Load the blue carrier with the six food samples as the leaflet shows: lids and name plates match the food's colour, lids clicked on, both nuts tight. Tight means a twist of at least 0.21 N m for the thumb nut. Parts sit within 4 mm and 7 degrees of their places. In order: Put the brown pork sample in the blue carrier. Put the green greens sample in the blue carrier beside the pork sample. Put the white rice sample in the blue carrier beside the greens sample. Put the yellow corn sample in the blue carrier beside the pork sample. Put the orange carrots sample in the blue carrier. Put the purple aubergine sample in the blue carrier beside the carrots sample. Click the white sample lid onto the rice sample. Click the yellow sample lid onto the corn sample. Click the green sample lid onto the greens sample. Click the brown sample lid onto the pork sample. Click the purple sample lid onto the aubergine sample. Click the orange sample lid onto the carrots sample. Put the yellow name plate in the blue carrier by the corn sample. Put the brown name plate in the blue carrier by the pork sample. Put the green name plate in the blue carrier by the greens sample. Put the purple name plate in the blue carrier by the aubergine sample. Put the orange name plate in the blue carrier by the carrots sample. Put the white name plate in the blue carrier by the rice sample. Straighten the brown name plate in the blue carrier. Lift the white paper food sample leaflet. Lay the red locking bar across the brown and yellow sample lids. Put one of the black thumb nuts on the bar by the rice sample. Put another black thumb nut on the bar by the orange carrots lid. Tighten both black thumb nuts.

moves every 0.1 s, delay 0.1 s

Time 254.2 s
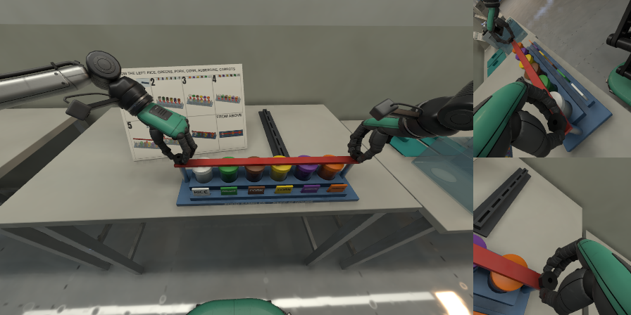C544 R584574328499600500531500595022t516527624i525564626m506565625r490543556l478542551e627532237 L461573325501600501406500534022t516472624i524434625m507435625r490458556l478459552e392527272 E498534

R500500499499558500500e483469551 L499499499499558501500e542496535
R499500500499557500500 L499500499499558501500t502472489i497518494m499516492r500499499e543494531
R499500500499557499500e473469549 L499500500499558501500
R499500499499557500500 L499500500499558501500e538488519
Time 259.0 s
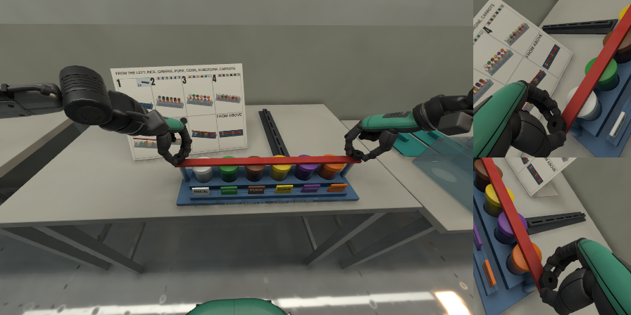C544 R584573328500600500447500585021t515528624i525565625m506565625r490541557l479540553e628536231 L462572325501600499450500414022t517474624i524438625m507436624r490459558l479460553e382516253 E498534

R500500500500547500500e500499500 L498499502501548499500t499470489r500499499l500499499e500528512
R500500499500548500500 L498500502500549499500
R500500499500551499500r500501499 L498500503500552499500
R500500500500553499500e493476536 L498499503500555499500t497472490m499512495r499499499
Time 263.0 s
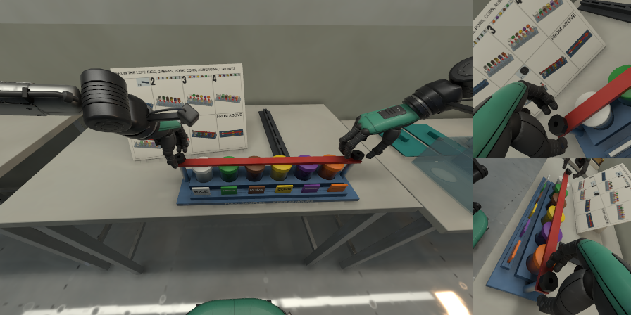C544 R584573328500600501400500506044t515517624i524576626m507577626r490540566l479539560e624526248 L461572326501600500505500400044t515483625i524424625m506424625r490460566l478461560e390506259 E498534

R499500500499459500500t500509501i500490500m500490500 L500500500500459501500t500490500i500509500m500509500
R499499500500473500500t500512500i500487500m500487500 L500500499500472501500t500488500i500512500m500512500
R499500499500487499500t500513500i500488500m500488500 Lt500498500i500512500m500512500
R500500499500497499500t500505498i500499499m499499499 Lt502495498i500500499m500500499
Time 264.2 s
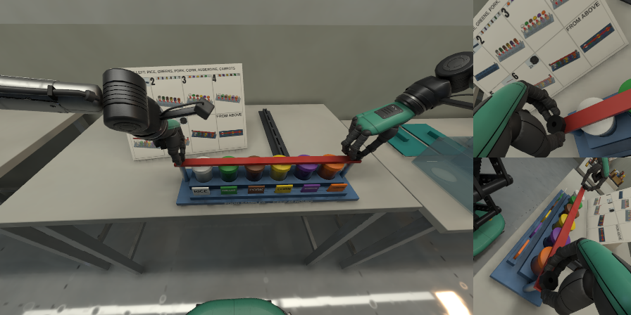C544 R584573328501600500400501504022t513528624i524565625m507565624r490540561l479540555e623526250 L462573325500600499509499400023t516474624i524436624m505437624r490460561l479461555e390506261 E498534

R500499499501550500500r500501497l500501498 L499499502500550499500
R500499499501547500500 L498499502501547499500t500468488r500499498l500499498
R500499500501546500500 L499499502501545499500
R500499499501546500500r500501499l500501499 L499499502500546499500e497526508
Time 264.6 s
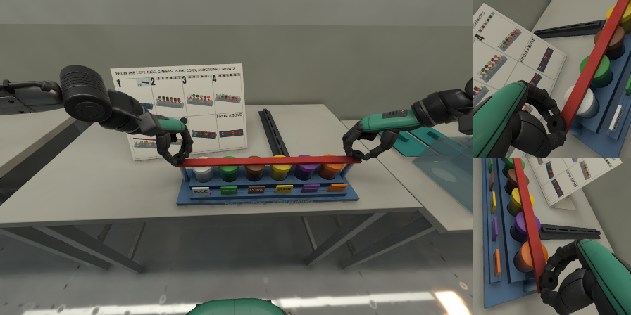C544 R584574328500600499432501574022t514528624i524565625m507565625r490541557l479541552e628535232 L462573325499600500435499424022t517473624i524436625m505437624r490459557l479460552e381516254 E498534

R500499499501546500500e501508491 L498499503500547499500t499469488r500499499l500499499e502529516
R500500500501549500500t506529489i497483494m499485494r499501499l500501499 L498499503500550499500
R500500499501553500500 L498499503500553499500
R499499499501555500500 L499499503500556499500t497471489i497515495m501512495r499498499l500499499
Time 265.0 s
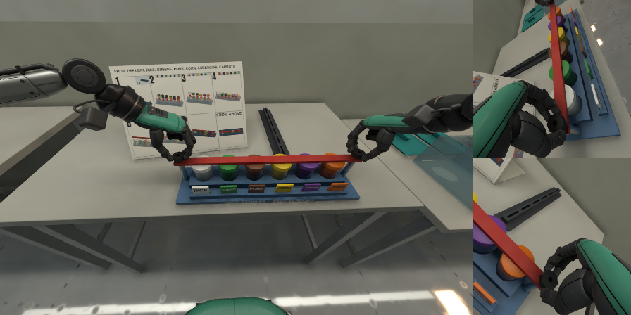C544 R584573327500600499493500600022t515528624i524566625m507565625r490542556l478542551e628535231 L461572325499600501402499482022t518472624i524435625m505436624r490458556l478459551e385524262 E498534

R499499500500557500500e494476535 L499499503500557499500e530504538
R499499501500557500500 L499499503500558499500
R499499500500557500500e483467550 L499499503500558499500e541500538
R499500501500557500500 L499500502500558500500t498473490i497518494m499515494e543495534
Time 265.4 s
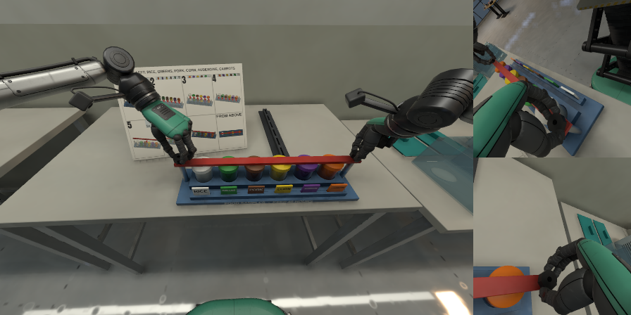C544 R584574328499600499567501574022t517528624i524566625m507564625r490542556l478542551e624526247 L461573326500600501419499558023t516471624i524433625m506434625r490457555l478458550e398527277 E498534

R499500501500558499500 L500499502500558500500
R499500501499558499500e471479545 L500499502500558500500e540490522
R499500501499556500500 L501500502500557500500e538478516
R499500501500539500500e480489524 L501499502500540501500
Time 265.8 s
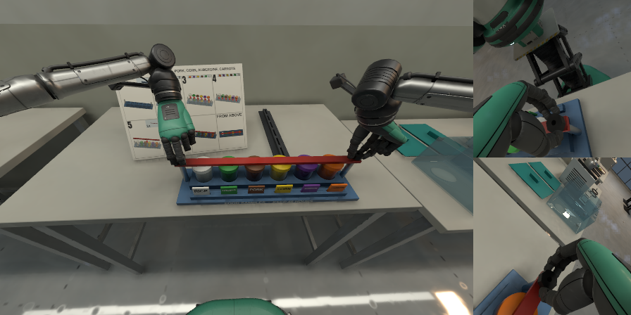C544 R584574327499600499600501502022t517528624i524566625m506564625r490542556l478542551e614518265 L461573326501600501487499599022t513471624i524434625m505434625r490457555l478458550e414522286 E498534

R500500501500518499500 L500499502500518501500e512489503
hold
hold
Rt502529489i497482494m499488495r500501499
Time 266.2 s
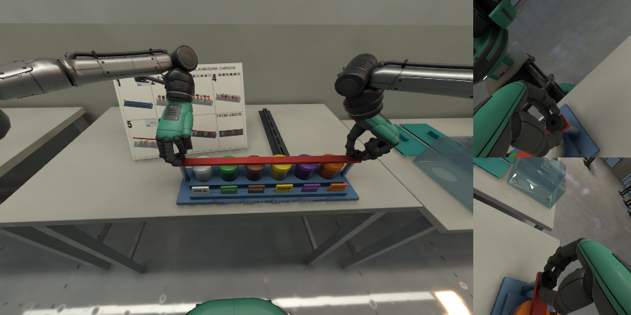C544 R584573327500600499597500477022t517528624i524566625m506564625r490542556l478542551e611516268 L461573326500600501513499599022t511471624i524434625m505434625r490457555l478458550e417519287 E498534

Lt504473490m501516493
Rt501518494i498489497m500492497r500501500 Lt502483495i499510497m501510496
R500500500500501501500t501503500i500498500m501499500r500499500 L501499502500501499500t500497500i500502500m500502500
R500500500501495501500t501499500i500501500m501501500 L500499502500495499500t500501500i500499500m499500500
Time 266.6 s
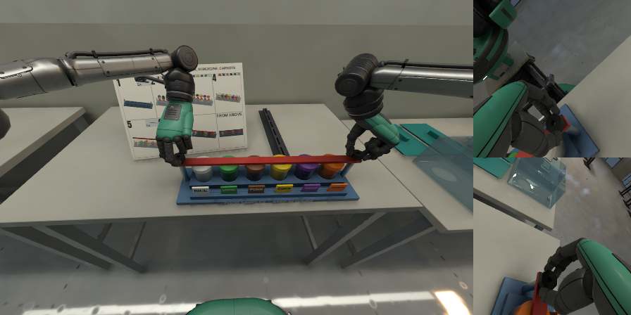C544 R584573327500600500597500477022t516527624i524566625m506564625r490543556l478542551e611516268 L461573326500600501513499599023t511471624i524434625m506433625r490457555l478458550e417519287 E498534

R500500501501480501500t500499500i500501500m500501500 L500500502501480499500t500501500i499499500m499499500
R500500501500464500500t500499500i500502500m500502500 L501500501501464500500t500502499i499499499m499499499e481502491
R500500500500452500500t500498500i500502500m500502500 L501500500500452500500t500503500i499499500m500499500
R500500500500445500500t499493500i500507500m500508500r500500503l500499502 L500499500500445499500t501508500i500494499m500494499r500502502l501501502e465499480
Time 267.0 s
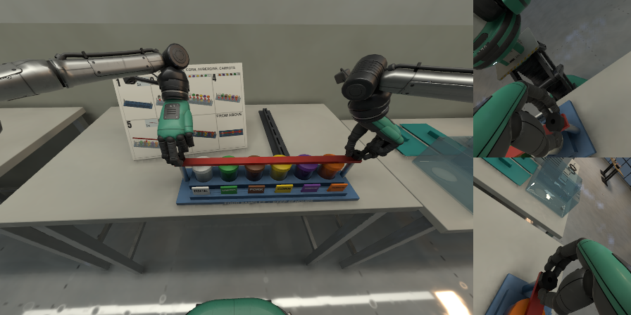C544 R584574328499600499599501511028t517525624i524569626m506567625r490542556l478542551e617518260 L461573326500600502478498598028t511473623i524430625m505430626r490457555l478458550e410520284 E498534

R501500499500443500500t499492500i500509500m500510500r500499503l500499503 L500500500500442499500t503509501i500491500m501492500r500501504l500501503
R501499499501443499500t499494500i500506500m500508500r500499507l501498505 L500499500500442499500i500491500m501494500r500502507l501502506e458497467
R501499499501443500500m500503500l500499503 L500499499500442498500t503504500i500498500m501499500l500501503
R500500499500443500500t499499500r500500503l500500503e509521470 L500498499501442499500i500502500r500500504e463496460
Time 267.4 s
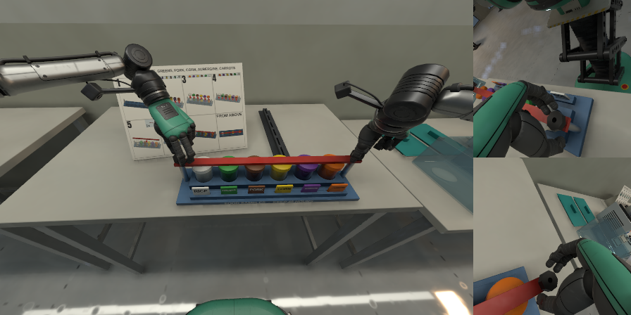C544 R584574327499600499567502574044t516518624i524577626m506577625r490540560l478541554e625526245 L461573326499600501420498559045t513481624i524422625m506422625r490458560l478460554e398519275 E498534

R501500499500444500500m500499500r500500502l500500502e506525464 L500498499501443499500r500500502l500500502
R501499499501446501500r500500502 L501498500501446499500r500500502e475492463
R502502500500450501500r500500502l501500501 L501501499500449498500
R501498502500453501500r500500502l501500501 L501497501501452499500r500500501l501500502e490484475
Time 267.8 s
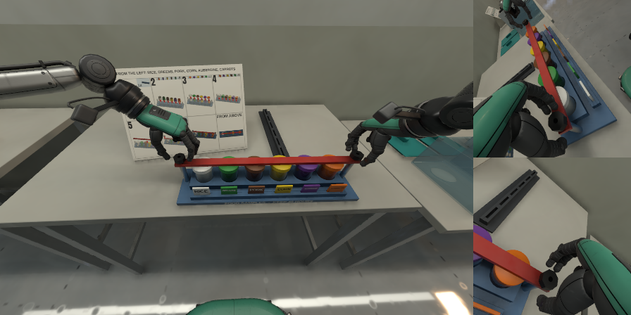C544 R584574327501600498493502600045t515517624i524577626m506576625r490540564l478540558e628536231 L461573326499600501401499483045t515483624i524424625m506423625r490459564l478460557e385518261 E498534

R500500500500455501500 L500500500501455499500r500501501
R500500500500457502500l500499501 L500499499501458500500
R500500500499458501500 L501500499500459500500l500501501e501492497
R500499500499457501500 L501500500500456500500e503502507
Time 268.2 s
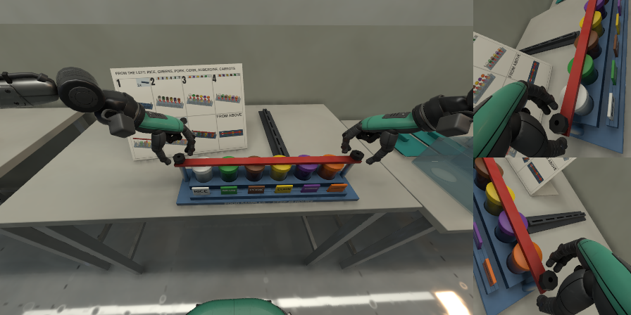C544 R584574328501600500434501576044t515517624i524577626m506576625r490540566l479540559e628535232 L461573326500600501432501427045t515483624i524424625m506423625r490460566l479460559e383511252 E498534

R500500501499454501500e492478532 L500501500500453500500e506508516
R500500501499450501500 L499500501501450501500
R500498501500446500500 L500499501501446501500
R499500500500443500500 L501499500501450501500t500495500i500505500m500506500
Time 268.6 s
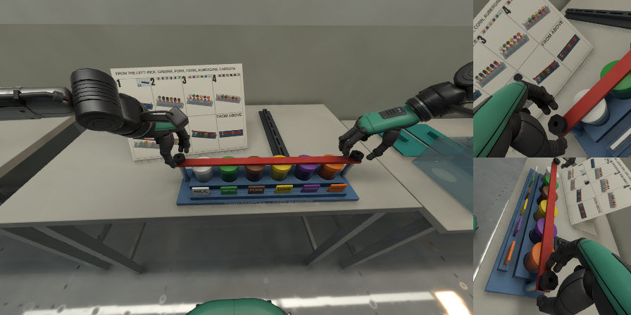C544 R584574328500600500402500520044t515517624i524577626m506576625r490540566l478539559e625527245 L461573326501600500490500400045t515483624i524424625m506423625r490460566l478461560e386512258 E498534

R499501500500442500500 L501500500500461501500t500489500i500511500m500511500
R499500500499449500500t500506500i500494500m500495500 L500500499499476501500t500489500i500512500m500512500
R499499500499461500500t500511500i500488500m500489500 L499500499t500493501i500512500m500512500
R499499499499476499500t500512500i499487500m500488500 Lt501495499i499500499m500500499l501500499
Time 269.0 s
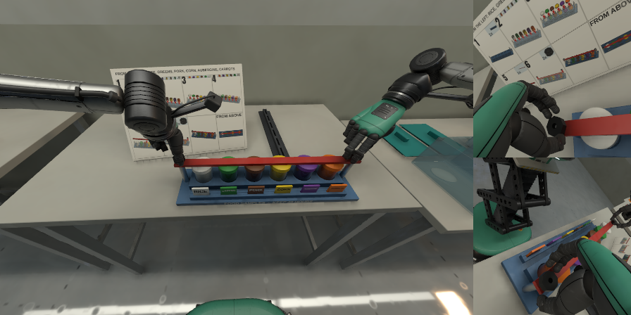C544 R584574328499600501417500445042t515518624i524575626m506575625r490540566l478539559e616522263 L462573326501600501545500411029t514477624i524433625m506433625r490460566l478461560e396507268 E498534

Rt500511500i499489500m500488500 Lt502483495i499503498m500504497r500499498l501499498
Rt500499500i500498500m500495500 L500501500499508501500t503471489i498508496m499509494r500500497l501500497
R500501500500501499500t501512497i499494498m500496498r500500499 L499500501500521501500t503471489i498511496m499511494r500500497l501500497e485504486
R500501501500509500500t502525491i498488495m499491494r500500497l501500498e504500495 L499500501500535500500t503469489i498515495m499515494r500500497
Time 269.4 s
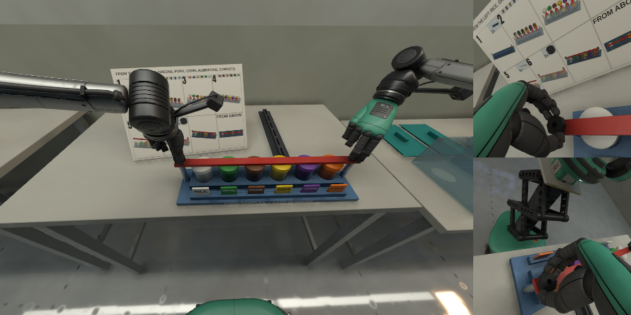C544 R584573328500600500430500428025t515524625i524565626m506564626r490540566l478539559e613522268 L462573326500600500540500408023t515474624i523436624m506435624r490460563l479461557e394508267 E498534

R501501501500521500500t504535486i498483494m499486493 L499499501499547500500m500514495r500500497l501500498
R500500500500534500500t504533487r500500497l501501497 L499499501500552500500t501470489r500500497l500500498
R500500499500544499500i497482494m500485494r500500497 L499500501500552499500t500469488i498513496l500500498
R501499499500548500500t506532487r500500497l501500498 L499500501500550499500r500499497l500500498
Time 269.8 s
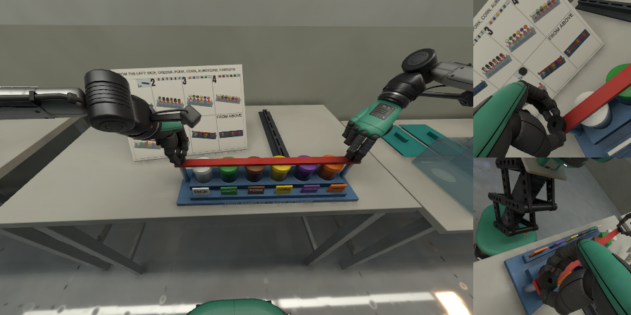C544 R584574328500600500410500457021t513527624i525564625m506564625r490540563l479540556e619524259 L462573326499600500476500403022t517474624i524437624m506437624r490460560l479461554e383516256 E498534

R501500500501548500500r500500497l500500498 L498499501500547499500
R501500500501547500500 L498500502500546499500t499469489r500499498l500499498
R501500499501549500500t508532488m498484493r500501497l500500498 L498500502500547499500e501517509
R501500499501551500500 L498500502500549499500e505521516
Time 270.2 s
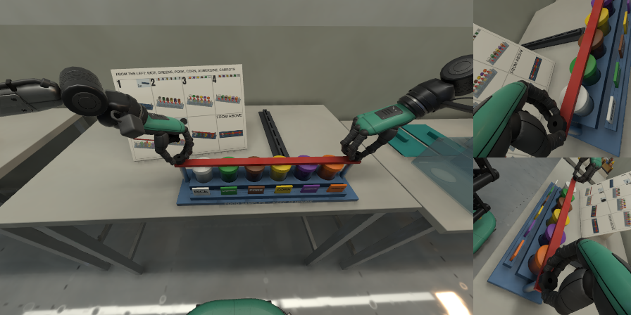C544 R584574328500600500403500523021t512528624i525564626m507565625r490540560l479540554e626530243 L462573326499600500421499439022t517473624i523436625m506436625r490459557l479460552e381522256 E498534

R501500499500553499500t509531488r500501498l500501498 L498500502500552499500t497470489r500499499l500499499
R501500500500554499500 L498500503500553499500
R501501499501555500500i496480493r500501499e501514478 L498500503500554499500
R500501499501555500500 L498500503500554499500t496472489i498516495r499499499l500499500e530504536
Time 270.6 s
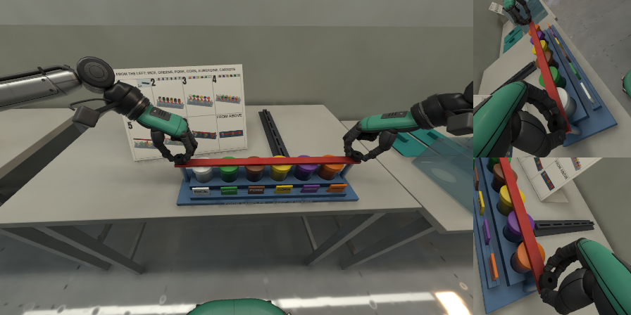C544 R584574328500600499445501584021t515528624i524565626m505564625r490541557l478541552e628536231 L461573326499600501400499507022t517472624i524435625m506435625r490458556l478459551e388527267 E498534

R500501499501556500500 L499500503500554499500
R500501499500557499500r499501499l500501499 L499500503500555500500e539496534
R499501499500557499500 L499500503500556500500e542494532
R499501500500557500500 L500500503500557500500t498474490m500517493r500499500
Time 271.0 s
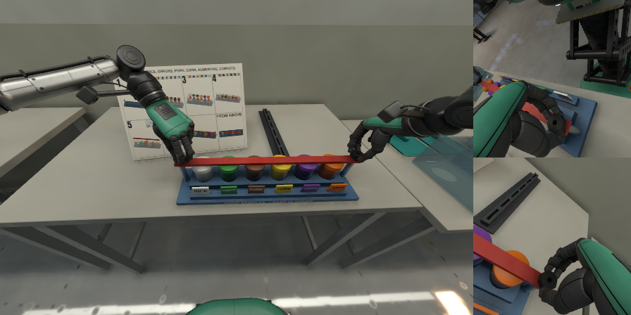C544 R584574328499600499511501599021t516528624i523566626m505563625r490542557l478541551e628535232 L461573326500600501426500568022t515471624i525435625m506434625r490457556l478458551e399527278 E498534

R499501500500558500500t503531488i498479492m501486494e486469547 L500500503500557500500e539490521
R499501500500558499500 L500500502500557500500e537474514
R499500500499558499500 L500500502500548500500e529473508
R498501500499557500500 L500500502500528500500
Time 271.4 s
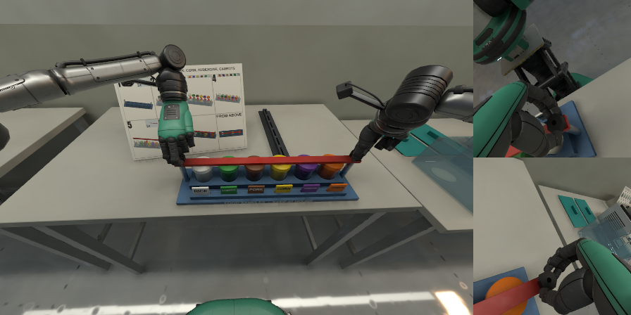C544 R584574328498600500580501560021t516528624i524565626m506563625r490542556l478542551e623524249 L461573326501600501498499600022t512471623i525435625m507433625r490457556l478458551e414522286 E498534

R498501501499549499500 Lt504474490m499519492
R498500501499528499500
Lt506474491
hold
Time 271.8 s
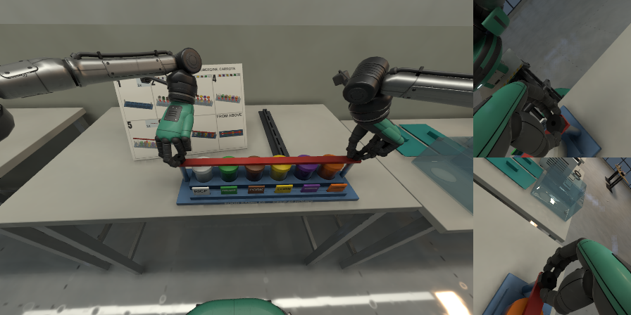C544 R584574328499600500600501498021t514528624i525565626m507564625r490542556l478542551e615519264 L461573326501600500522500597022t510471623i525436625m507433625r490457556l478458551e418519287 E498534

hold
R499501500499501500500t503520494i498488497m499491497 L500500502501501499500t504484495i498509497m499512496
R499501500499499500500t501503499i500498499m500498499 L501500502502499499500t501497499i500502499m500502499
R499501500499487500500t500499500i500501500m500501500 L500500502502486500500t500501500i500499500m500499500
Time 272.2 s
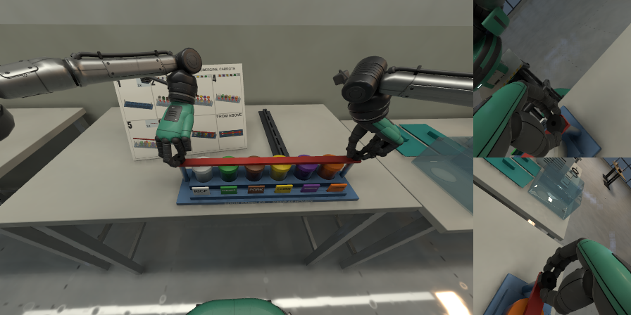C544 R584574328499600500600501497022t514528624i525565626m506564625r490542556l478542551e614519265 L461573326501600501523499597022t511472623i525436625m507433626r490457556l478458551e418518287 E498534

R500501500500473500500t500499500i499501500m500501500 L500500502501470500500t500501500i499499500m500499500e488500495
R500500500500460500500t499498500i499501500m500502500e519508470 L500500501500457499500t500502500i499499500m500499500
R500500500500453499500t499498500i500502500m500502500 L501500501500450499500t500503500i499498500m500499500
R500499500500450499500t500493500i500506500m500507500r500499502l500499502 L501500501500446499500t501508500i499493499m500495499r500502502l500501502
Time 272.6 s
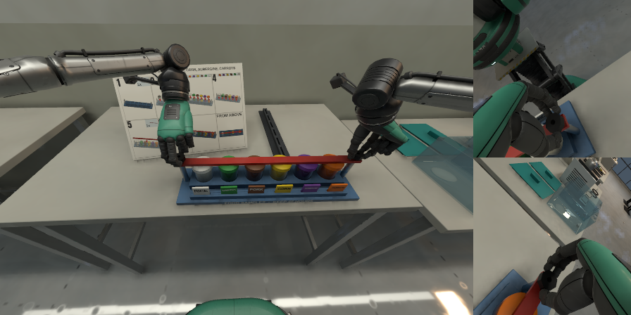C544 R584574327499600499592501539027t515525624i525568626m506567625r490542556l478542551e621522254 L461573326500600502477498597028t510473623i526432626m507429626r490457556l478458551e410519283 E498534

R500500499500450500500t500492500i499509499m500511499r500499504l500499503 L501500500500445499500t503509501i499490500m499492499r500502504e462500475
R501500499501450500500t501494500i499507499m500509500r501497505l501498506 L500499500500445499500t504507501i498491500r500502507l501502505
R501499499501450500500i499503500m500504500r500499506l501499504 L500498499501446499500i499497500m499499500l501501503e462495467
R501500499500450500500l500500503 L500499499501446499500i499501500m500502500l501502503
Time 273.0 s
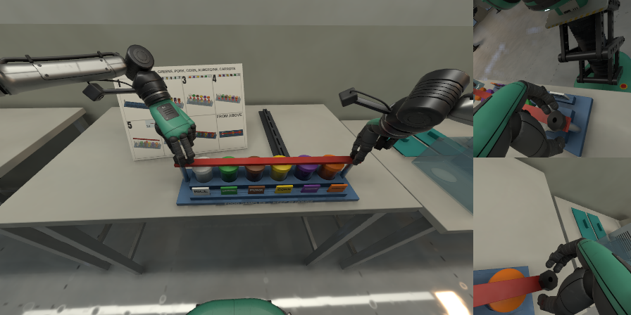C544 R584574327500600499551501586043t515518624i524576625m506577625r490541560l478540554e626530240 L461573326499600501421498561045t513482624i524422625m506422625r490459560l478460554e399519276 E498534

R501500500500450501500m500499500r500501503l500500502 L500499500501445499500i500502500r500500502l501501503e469494462
R501500500500450501500r500500502 L500500500500445499500t501500500r500500502
R501499500500451501500r500500502 L500499500500446499500r500500502e481489467
R501500500500454501500l501500501 L501499499501450499500l500500501
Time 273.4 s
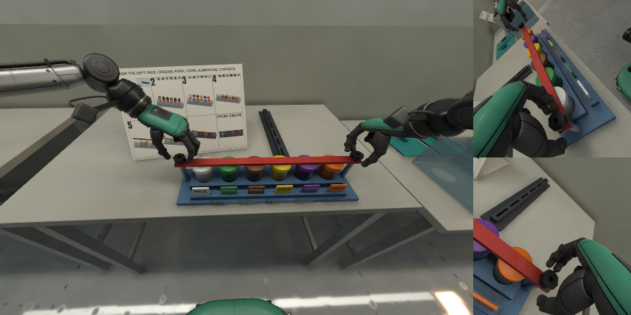C544 R584574327501600499481501598044t515517624i524577626m506577625r490540565l478540558e628537229 L461573327498600500401498488045t514483624i524423625m506424625r490460565l479461558e386516262 E498534

R501499501500458501500 L501499499501454499500l500500501e495481479
R500499501500465501500t500506500i500493500m500495500l501499501 L501499499501457500500e499483487
R500499500500474501500t500511500i500488500m500489500l500499501 L501499499501459500500e500493495
R500500500500481501500t500512500i500486500m500488500 L500499500501460500500t500498500i500502500m500501500e500504503
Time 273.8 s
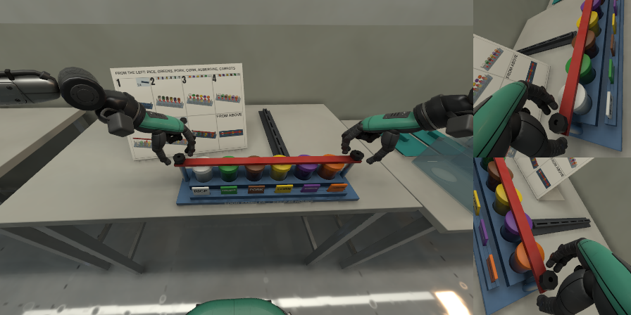C544 R584574327500600501429500571042t515518624i524575626m506575625r490540566l479540559e628535233 L461573326499600500430499429045t515483624i524423625m506424625r490460566l479461559e383510253 E498534

R500500500499489501500t500511500i500493499m500488500 L500500500501465500500t500493500i500507500m500507500
Rt500503499m500498499 L500499501501472500500t500488500i500512500m500512500
R501501499t501516494i499491496m500495496r500500498l500501498 L501499500500483500500t500489500i500512500m500512500
R501501498500502500500t503528489i498486495m499490494r500500497l501500497 Lt500499500i500506500m500505500
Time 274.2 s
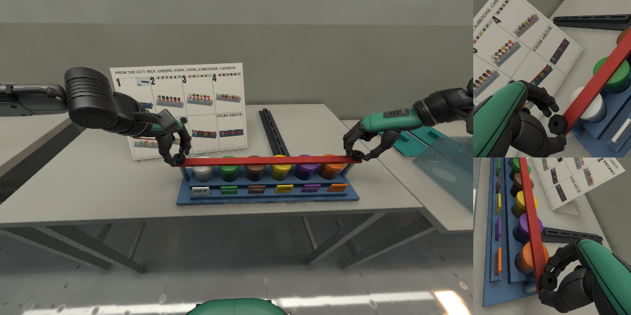C544 R584573327499600500418499557025t515526625i524566626m506566626r490540566l479539560e627533236 L461573326501600500476500403029t515477625i524433626m506433625r490460566l479461559e385509255 E498534

R501500499500512500500t503530488i497484494m499487494r500500497l501501497 L500499500500500501500t502490498i499501499m500500499r500500499l500500499
R500499499500523500500i497482494m499485494r500500497l501501497 L500500500t503478493i498506497m499504496r500500497l501499498
R500499500500521500500i497481494r500500497 Lt504468488i498511495m499510494l501500497
Rt505528489r500500497l500500498 Li499512496m500509496r500500497l501499497
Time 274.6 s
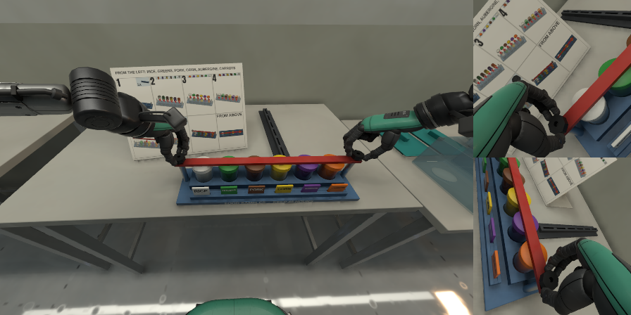C544 R584574327499600500428499570022t514529623i524566625m506566624r490540562l479540556e628535233 L461573326500600500477500403024t514475624i523435625m506436624r490459565l479461558e385509255 E498534

Rr500500497l500500498 Lt504469489i498516495m500510497r500500497
Lt504470489l500500498
R501499500500502500500t505529489r500501497l500501498 L501499501500501500500r500500497l500500498
R501500499500517500500 L501499501500511500500t504469488l500500498
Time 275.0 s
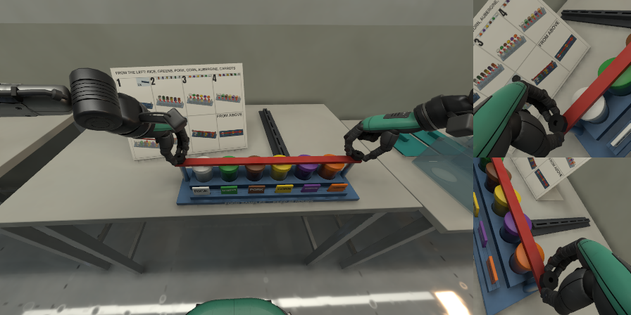C544 R584574327499600500434499575022t514529624i524566625m505566624r490540559l479540553e628535232 L461573326500600500477500403022t514474624i523436625m506438623r490460561l479460555e385509255 E498534

R501500499500537500500 L501499501499522500500
R501500499500548499500r500501499l500501499 L501499501499533500500r500499498l500499498
R501500499500549500500 L501499501500541499500
R501500500500548500500 L501499501500545499500e493527503
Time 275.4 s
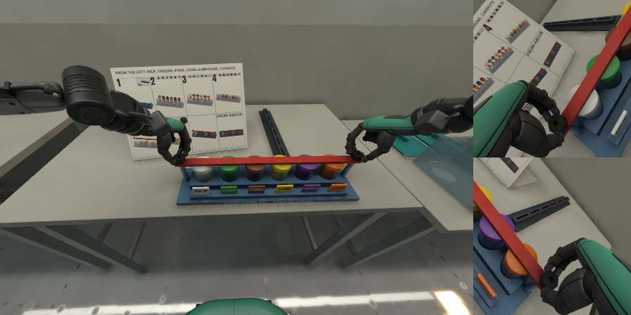C544 R584574327499600500479500598022t514529624i524566626m505566625r490542557l478542552e628536229 L461573326499600500446499416022t514473624i523435625m506438623r490459558l478460552e382514253 E498534

R501500499500549500500r499501499 L500499501500547499500m500510496r500499498l500499499e497532512
R501500499500551499500 L500499501500550499500
R501500500499553500500 L500499501500552499500
R500500500499554500500e485468548 L500499500500554499500e508507517
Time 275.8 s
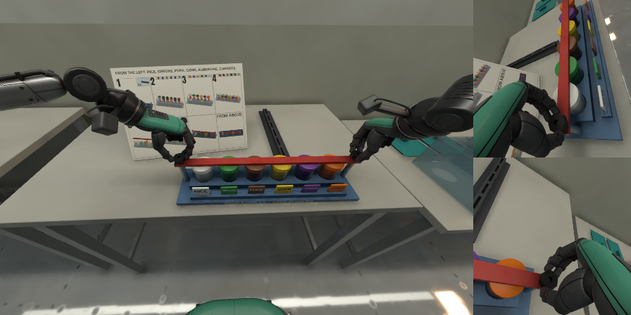C544 R584574327499600500548501588022t516529624i524566626m505565624r490542556l478542551e626531241 L461573326499600501405499469022t515472624i523434625m506438624r490458556l478458551e384523260 E498534

R500500500499555500500m500488495r500501500 L499499500499555499500
R501500499499551499500 L499499501499554500500t502471489i498518494m499512495r500499500
R500500499499531499500 L500499500499546500500
R500500499499512499500 L499499500500538500500t502473490m500513494
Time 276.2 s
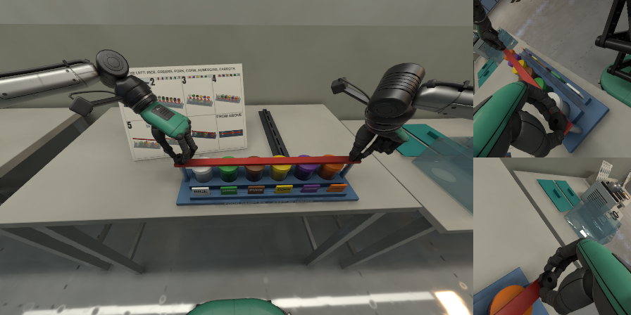C544 R584574327499600500594501533022t516528624i524566626m505564624r490543556l478542551e619521257 L462573326500600501409499542021t514471624i524433625m505437624r490458556l478458551e394526273 E498534

L499499500500533500500e524499521
Re499496500 L499499500500531500500
L498499500500528501500e521493514
L497499500500525501500
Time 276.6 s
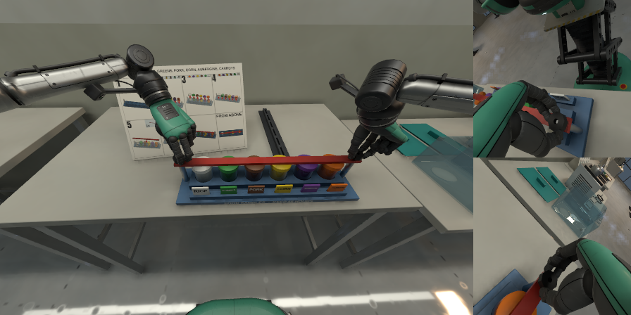C544 R584574327499600499596501529022t516528624i524566626m505564624r490543556l478542551e618520258 L462573326501600501438499578021t514471624i524433625m506437624r490457556l478458551e403525280 E498534

L497499501501523500500
Rt502530488m500489496 L497499501501521500500
L497499501501519500500
L497499501500518501500
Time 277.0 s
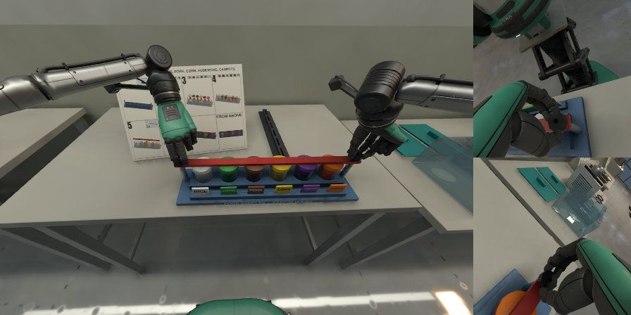C544 R584574327499600499596501529022t516528624i524566626m506564624r490543556l478542551e618520258 L462574326501600502465498594021t514470624i524433625m506436624r490457556l478458551e409525284 E498534

L496499501500517501500e510497505
L496499501500515500500e509496505
L496499501500514500500e507496503
L496499501501513500500e507493503
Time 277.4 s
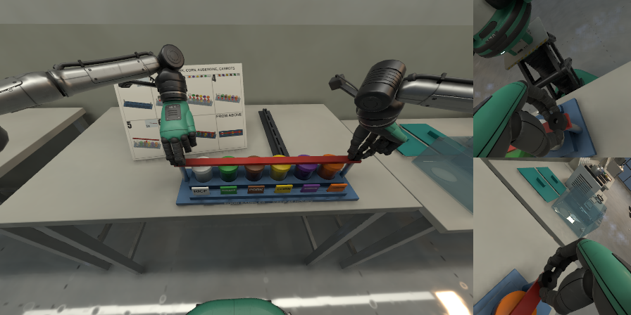C544 R584574327499600499596501529022t516528624i524566626m506564624r490543556l478542551e618520258 L462573326501600501486499599021t514470624i524432626m506437624r490457556l478458551e412524286 E498534

L496499502501512501500e507492502
L495499502500511501500t501475490i498521493e507490501
L495499502500509500500e506490501
L495499502500508500500
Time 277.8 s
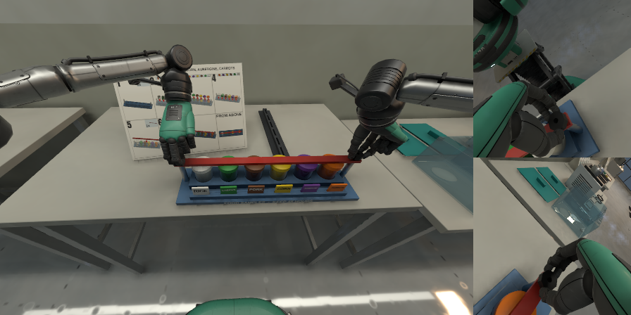C544 R584574327499600500596501529022t516528624i524566626m506564625r490543556l478542551e618520258 L462573326501600502500498600021t515470624i524432626m505437624r490457556l478458551e415522286 E498534

Rt501530488
hold
hold
Rt500522493i498487496m500492497 L495499502501502501500t500482494i497515495m500510495
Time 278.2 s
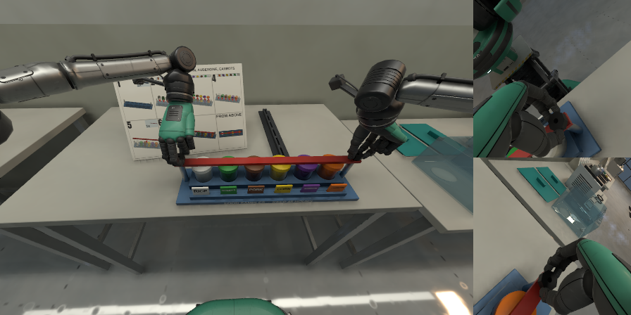C544 R584574327499600499596501529022t516528624i524566626m506564624r490543556l478542551e618520258 L462573326501600501506499600021t515471624i525432626m506437624r490457556l478458551e416520287 E498534

R500500500500498500500t500506498i499496499m500498499 L495499501501500501500t500495499i499504499m500503499
R500500500500487500500t500499500i500501500m500501500 L495499501501487501500t500501500i500499500m500499500
R500500499500474500500t500499500i500502500 L495499502500471500500t500501500i501499500m500498500e485500493
R500500499500462500500t500499500i500502500m500502500 L496500501500457500500t501502500i501499500m500498500e476500488
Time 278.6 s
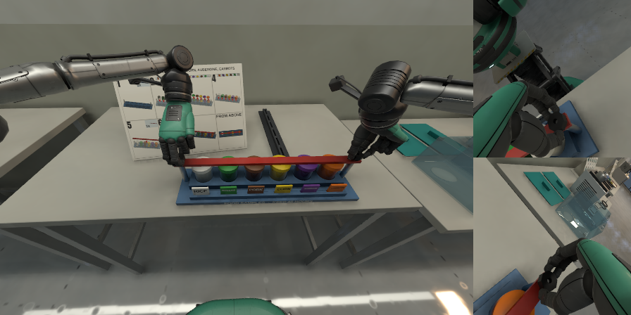C544 R584574327500600499592501540025t516525624i524567626m506565625r490543556l478542551e619520257 L462573326500600502494498600025t514472624i524430626m505434625r490457556l478458551e415520286 E498534

R500500500500455500500t500499500i500502500m500503500 L498500500500449500500t501502500i500498500m500499500e467500481
R499500500500453500500t499495500i500505500m500507500r500499502l500499501 L499500500500446499500t500507500i500495500m501496500r500501502l500501501
R499499500501452500500t499490500i500508500m500511501r500498503l500498503 L500499501500445499500t500509500i499493500m501492500l500501504e461499471
R500499500501452500500t499493500m501508501r500497504l501498506 L500498501500444499500i499496500m501491500r500502506l500501503
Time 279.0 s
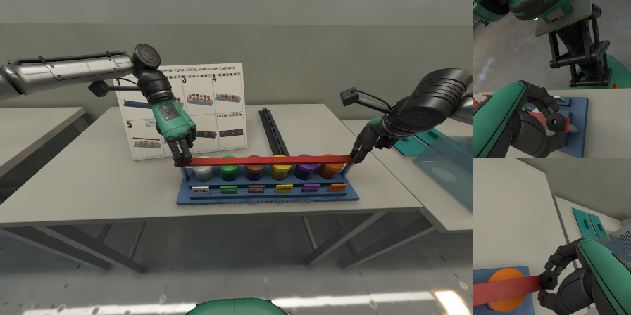C544 R584574327500600498551501586034t516522624i524572626m506571625r490542557l478541552e626529242 L461573326499600501430498571034t515477624i525426626m506429625r490458557l478459552e403520279 E498534

R501499499501452501500r500499506l500499504 L500499499500446499500t500496500i499505499m501503500r500502508l501502507
R501500499500452501500l500500503 L500499499501457498500t500488500i500512499m500511500e472497470
R500499500500454501500t500505500i500496500m500497500r500500505l501499503 L500499500501470498500i500512500m500512500
R500499501501463501500t500511500i500490500m500491500 L500499500500484499500t500490500i500502500m500511500
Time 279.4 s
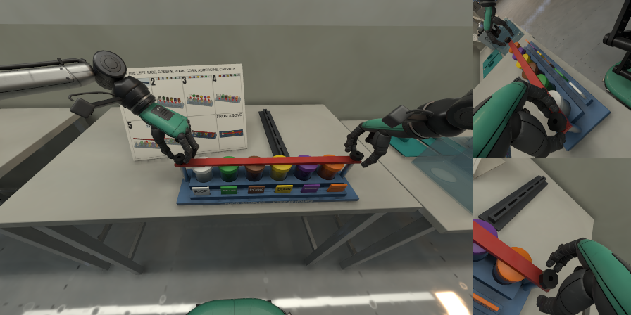C544 R584575327500600499485501599045t515517624i524577626m506577626r490541564l478540557e628537230 L461573326499600501401499512027t515473624i524431625m506432625r490460565l479461559e390520267 E498534

R501500501501474502500t500512500i500487500m500487500 L500500500500495500500t501492498i499503499m500502499r500499499l500499499
R500499501500486502500t500511500i500487500m500487500 Lt503482494i498509497m500505496r500500497l500500498
Rt500500499i499496499m500499499 L500500500500503500500t503480493i498510497m499506496l501500497
R500500498500500500500t501512496i498493497m500496497r500500498l500501499 L500500500500509500500t503480493i498511497m499507497r500500497l501499497
